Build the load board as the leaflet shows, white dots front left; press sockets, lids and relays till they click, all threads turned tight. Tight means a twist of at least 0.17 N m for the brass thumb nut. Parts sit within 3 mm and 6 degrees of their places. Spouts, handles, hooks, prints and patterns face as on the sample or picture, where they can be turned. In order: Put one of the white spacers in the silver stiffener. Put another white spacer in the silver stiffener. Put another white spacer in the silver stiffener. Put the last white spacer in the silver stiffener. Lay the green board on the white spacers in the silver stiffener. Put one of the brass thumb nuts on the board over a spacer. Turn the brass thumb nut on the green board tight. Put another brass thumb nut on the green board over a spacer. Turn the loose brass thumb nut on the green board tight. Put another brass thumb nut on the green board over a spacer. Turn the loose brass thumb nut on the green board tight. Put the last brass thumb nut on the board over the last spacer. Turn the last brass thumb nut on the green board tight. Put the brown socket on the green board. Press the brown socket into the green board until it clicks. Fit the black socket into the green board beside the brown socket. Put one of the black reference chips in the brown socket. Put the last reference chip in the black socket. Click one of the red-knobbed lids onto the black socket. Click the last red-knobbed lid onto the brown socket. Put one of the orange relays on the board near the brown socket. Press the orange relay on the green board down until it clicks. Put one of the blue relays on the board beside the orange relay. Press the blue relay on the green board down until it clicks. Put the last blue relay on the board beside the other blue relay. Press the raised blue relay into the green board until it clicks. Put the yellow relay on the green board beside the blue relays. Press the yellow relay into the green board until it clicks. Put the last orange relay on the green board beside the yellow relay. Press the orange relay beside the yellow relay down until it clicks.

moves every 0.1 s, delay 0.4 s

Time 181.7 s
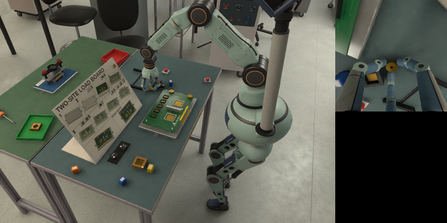C544 R475745557500600500408500540024t500482647i518510647m482510647e534624535

Rt500523486i471483479m528484479
Rm527485481
Rt500521488m526486482
hold
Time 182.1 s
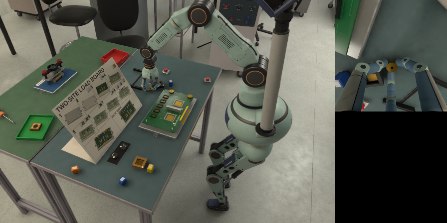C544 R475745557500600499408500540020t500484646i517510647m484509646e534624535

R500498500
R500493500
R500486499500499500500
R502476495500494500500
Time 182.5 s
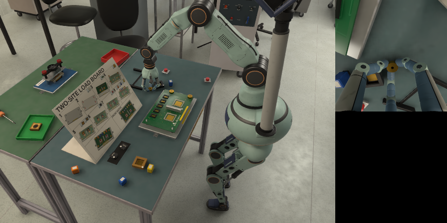C544 R475746557500600499408500540018t500485645i517510646m485508645e534624535

R504468490500488500500
R507468481500476500500
R509475473500465500500
R511485468500459499500
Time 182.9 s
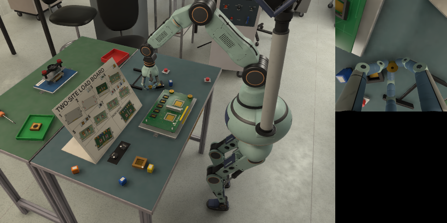C544 R475739556500600500407500536018t500485645i517510646m485508645e537621534

R512492465500457499500m526487483
R512497465499456499500
R512499465499455500500
R512500466500456500500
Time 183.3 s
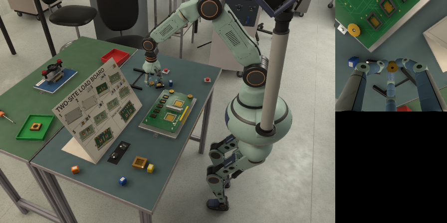C544 R479728545500600500401500488018t500485645i517510646m485508645e545612527

R513500465500455500500
R513500465499455499500
R512500466499456499500
R512500466499456500500
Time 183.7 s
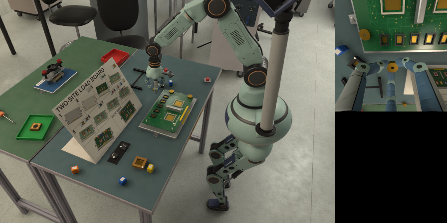C544 R484728530500600500430500428018t500485645i517510646m485509645e549608521

R513500465500455500500
R512500466500456500500
R512499465499455499500
R512499466499456499500
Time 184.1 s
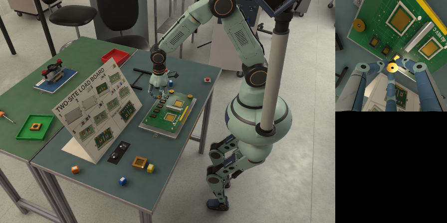C544 R490728514500600500491500400018t500485645i517510646m485509645e552605515

R512500465499455500500
R513500466499456500500
R513500465499456500500t501520489i471483479m526488484
R512501466499456500500
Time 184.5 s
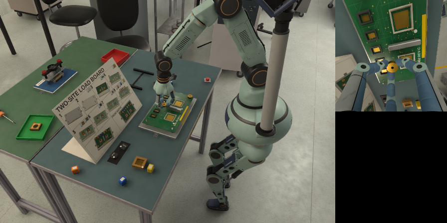C544 R495728499501600500557500418018t500485645i517510646m485509645e555604510

R511502468500458500500
R510503472500464500500
R508504478499472499500
R505506486499481499500
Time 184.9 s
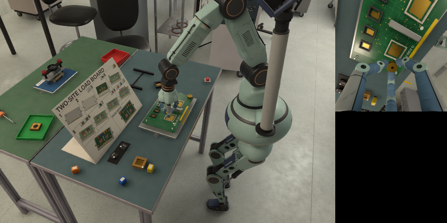C544 R501728483500600500596500471019t500485645i517509646m485509645e557603505

R503506492499490500500
R502503497500496500500
R501501499500499500500
hold
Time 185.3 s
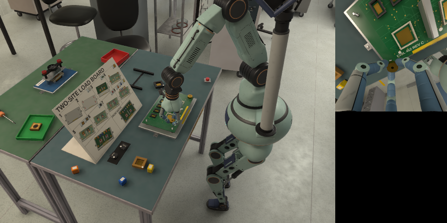C544 R504730473501600500599499515019t500485645i517509646m485509645e556604501

hold
hold
hold
hold
hold
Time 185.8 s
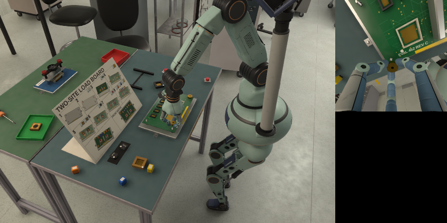C544 R504731473501600500598499518019t500485645i517509646m485509645e556604500

hold
R499501500
R499503499
R499505499
R500506499
R500505499
R499505499
R499505500t501519489i470484478m525487484
R500505500
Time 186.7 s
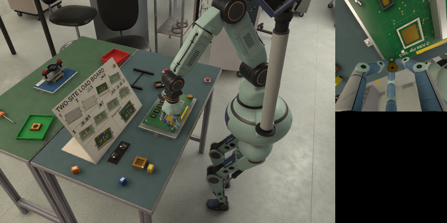C544 R504732472501600500598499518019t500485645i517509646m485509645e554605499

R500505500
R500506500
R500505500
R500504500
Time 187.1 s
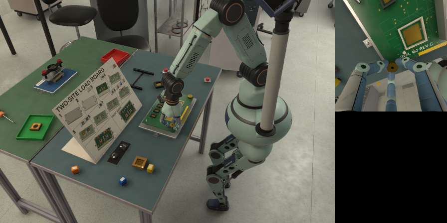C544 R504735472501600500598499518019t500485645i517510646m485509645e553606499

hold
hold
R500502500500524500500
R500502500500548500500
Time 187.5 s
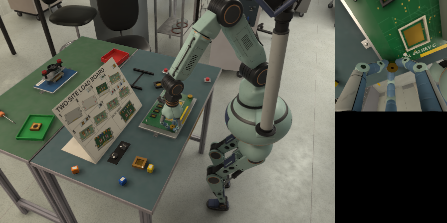C544 R504737472501600500598499518018t500485645i516510646m485509645e552607498

R501502500500557500500
R501502500500558500500
R501502500500558500500
R501502500500559500500
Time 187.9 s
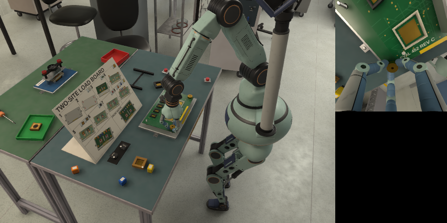C544 R504737472501600500599499484018t500485645i516510646m485509645e551607498

R501502500500558500500t501520489i471484479m526489484
R501502499500558500500
R501502499500558500500
R500501499500559500500
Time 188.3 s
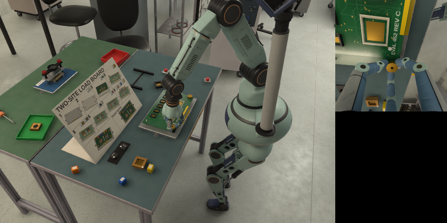C544 R504737473500600499550499414019t500484646i516509646m485508645e552607498

R500501499500558499500
R500502498500558499500
R499502498500559500500
R499501499500558500500
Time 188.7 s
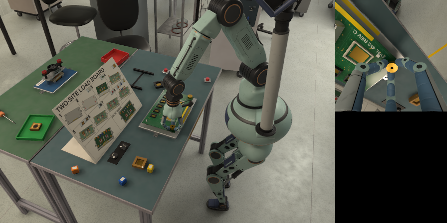C544 R504737473500600500466500406019t500484646i517509646m485508645e552607499

R499501499500558500500
R498502499500558500500
R498502499500557500500
R498501500501558500500
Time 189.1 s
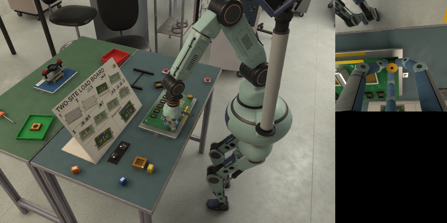C544 R505737473501600500406501465019t500484646i517509646m485508645e552607498

R498502500501558500500
R498502500500558501500
R498501501500558501500
R498502501500558500500t501521489m525490485
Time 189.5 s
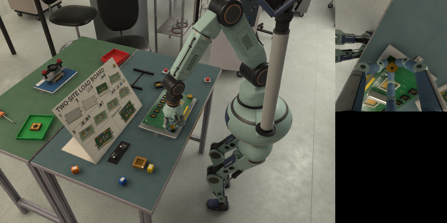C544 R505737472501600500413501549019t500484646i517509645m485508645e552607498

R498502501500558500500t501521489
R498502501501558500500t501516492i477488486m519492490
R499502502501558500500t500506497i492495496m507497497
R499502502500550500500t500499500i501500500m500501500
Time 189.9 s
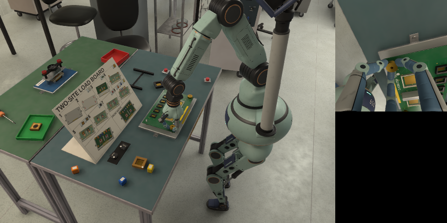C544 R505737472500600499482501598019t500484646i516508645m485508645e552607498

R499502502500510500500t500497500i503501500m498502500
R500502501500467500500t500496500i504502500m497503500
R500501501500446500500
R500499501500443500500
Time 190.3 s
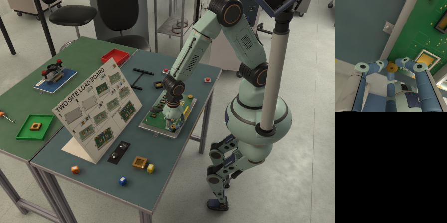C544 R504737472500600499560500580021t500483646i517509646m483508646e552607498

R500499500500443500500t500498500
R500500500500442500500t500498500
R500500500500442500500
R500500500500442500500t500498500i500501500m499501500
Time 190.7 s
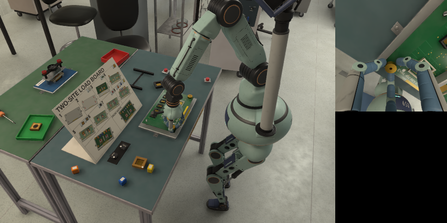C544 R504738473500600500487500599029t500478646i521511646m480511646e552607498

R500500500500442500500i500501501
R500500500500443500500m499501501
R500499500500443500500i501501501
R500499500500443499500
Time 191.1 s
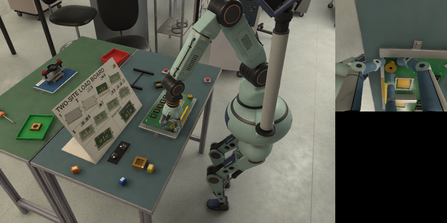C544 R504738473500600500421500561031t500476646i521511646m480511646e552607498

R500500500500443499500
R499500500499443500500
R500500500499443500500
R500500500500443500500
